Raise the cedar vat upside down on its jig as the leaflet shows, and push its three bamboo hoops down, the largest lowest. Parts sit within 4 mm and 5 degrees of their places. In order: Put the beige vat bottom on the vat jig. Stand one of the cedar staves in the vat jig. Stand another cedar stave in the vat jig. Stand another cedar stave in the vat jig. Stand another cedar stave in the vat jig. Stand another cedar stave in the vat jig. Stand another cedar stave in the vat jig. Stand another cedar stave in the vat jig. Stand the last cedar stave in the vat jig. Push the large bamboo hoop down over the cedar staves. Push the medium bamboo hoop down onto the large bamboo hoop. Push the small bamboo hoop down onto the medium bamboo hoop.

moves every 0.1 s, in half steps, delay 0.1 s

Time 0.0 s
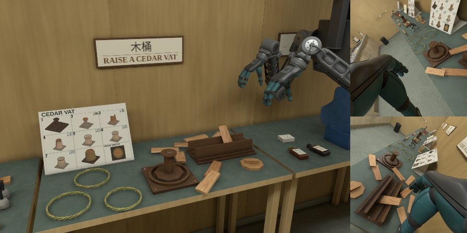C520 R602588617501600501406501467096t515488623i521606624m504606625r487607622e657610670 L599579513500600500594500533096t515512623i521394624m504394625r488393622e691577486

hold
R500496500 L500496500
R500486500e500486500 L500486500e500486500
R500472500e501470502 L500470500e500470500
R500456500e500458500 L500456500e500456500
R500448500e494454495 L500448500e497452500
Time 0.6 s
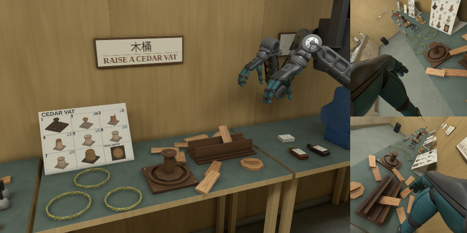C520 R602583617501600501406501467096t515488623i521606624m504606625r487607622e657605670 L599573514500600500594500533096t515512623i521394624m504394625r488393622e691572486

R500446500e488450501 L500446500e496452501
R500448500e482446516 L499448498e497454500
R500454500e491450512 L500454500e500454500
R500456500e498454501 L500456500e500456500
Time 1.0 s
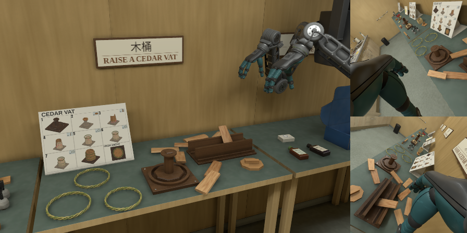C520 R602572618500600501406501467096t515488623i521606624m504606625r487607622e654594671 L599563514500600500594500533096t515512623i521394624m504394625r488393622e691562486

R500458500e505458496 L500458500e500456500
R500458500e507458492 L500458500e500456500
R500456500e503456498 L500456500e500456500
R502456499e505458494 L502456499e500456500
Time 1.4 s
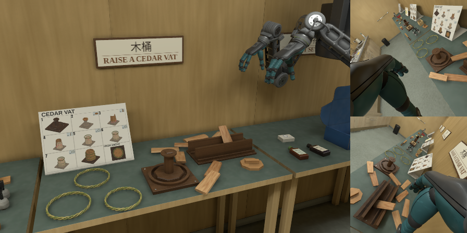C520 R602565617501600501406501467096t515488623i521606624m504606625r487607622e655586670 L599555514500600500594500533096t515512623i521394624m504394625r488393622e691553486

R498454501e500454500 L498456501e500454500
R500458500e507458492 L500458500e500454500
R500464500e510460500 L500462500e504458499
R502478499e514470502 L500476500e506470501
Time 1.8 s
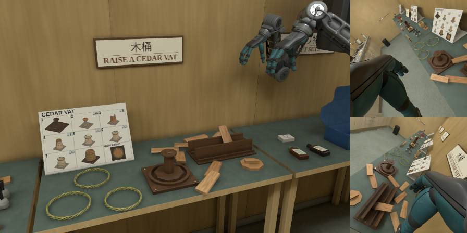C520 R602555617501600500406501467096t515488623i521606624m504606625r487607622e656577670 L599546513500600500594500533096t515512623i521394624m504394625r488393622e691544486

L500492500
hold
hold
hold
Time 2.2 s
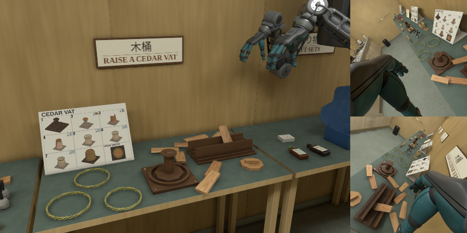C520 R602554617501600501406501467096t515488623i521606624m504606625r487607622e657575670 L599545513500600500594500533096t515512623i521394624m504394625r488393622e691543486

hold
R507506492500498500500 L510508510497500502500
R515516483500496500500 L524522522492500506500
R530534467500492500500 L547546542484500512500
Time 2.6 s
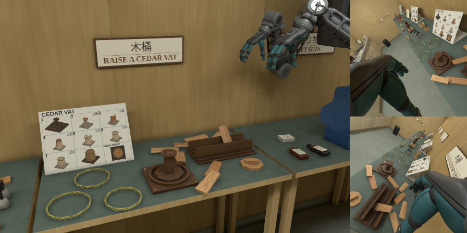C520 R603555616501600501406501466096t515488623i521606624m504606625r487607622e659576670 L600546515498600498594502533096t515512623i521394624m504394625r488393622e693544485

R542546453500488500500 L564562557479500519500
R553558441500484500500 L577572567474500522500
R557564436498482501500 L581576572473500524500
R560568434498482501500 L582578573473502524500
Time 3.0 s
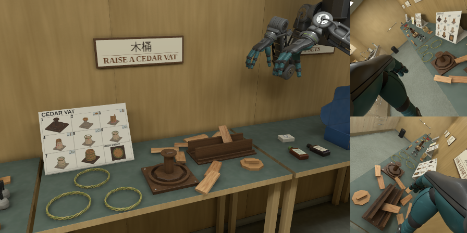C520 R611564607501600501409501458096t515488623i521606624m504606625r487607622e668578673 L612558525486598483593519532096t515512623i521394624m504394625r488393622e707552485

R560566434498482501500 L583580572473502524500
R555562437500482500500 L582580571474500522500e553536523
R548556445500484500500 L581580572476500521500e545536529
R535540458497490500500 L578578569484502515500e540534529
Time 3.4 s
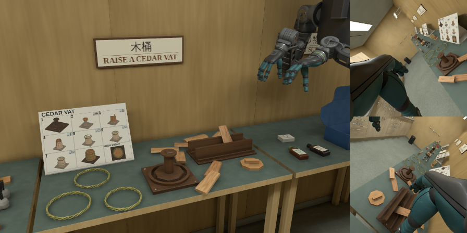C520 R623578594500600501415501447096t515488623i521606624m504606625r487607622e675579674 L628574539471589466588539526096t515512623i521394624m504394625r488393622e718559490

R524526472497494500500 L578576569495506504500e542530528
R512512486 L576576565507510490500e540520522
R504504495500498500500 L574574564517514479500e538512514
L573576562522516473500e538506506
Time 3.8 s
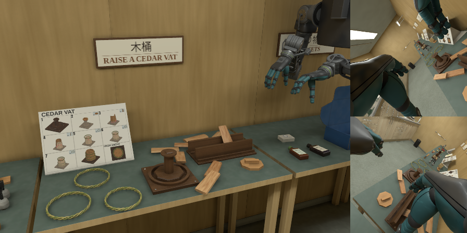C520 R627582589500600500417500444096t515488623i521606624m504606625r487607622e677580674 L644589553469588466589540521096t515512623i521394624m504394625r488393622e726563494

L573574562525516470500e538504506
L574576564525514470500e535502506
L574576564526514472500e530502507
L570572562525514473500e526502505
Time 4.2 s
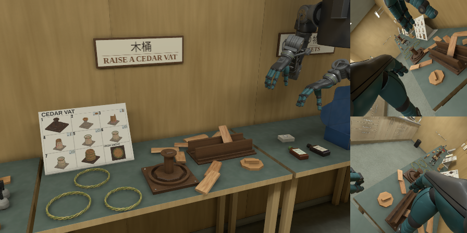C520 R627582589500600500417500444096t515488623i521606624m504606625r487607622e677579674 L661607568486598486598516515096t515512623i521394624m504394625r488393622e733564496

L566566556522514476500e521502504
L550550542518512481500
L532534528513508487500
R500500500 L515516513
